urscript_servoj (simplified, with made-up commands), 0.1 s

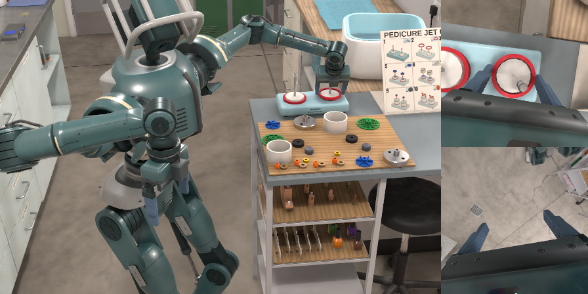R joints 14 111 10 120 -59 100 -148, 299 -376 291, 0 0 -100, 0 100 0, 110. L joints 69 91 -81 82 68 -86 -70, 313 684 69, -19 38 -90, 91 42 -1, 84. Torso joints 428. Base. Camera 873 -1181 1040, -41 74 -53, 89 46 -4
right: servoj([0.2470, 1.9436, 0.1715, 2.0976, -1.0367, 1.7373, -2.5846])
right: rq_move(0)
left: servoj([1.2069, 1.5863, -1.4224, 1.4350, 1.1847, -1.5019, -1.2298])
left: rq_move(60)
set_torso([0.428])
set_base([0.000, 0.000, 0.0000])

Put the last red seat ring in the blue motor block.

left: servoj([1.1963, 1.5818, -1.4301, 1.4301, 1.1863, -1.4847, -1.2229])
left: rq_move(71)
set_base([0.000, 0.000, 0.0001])
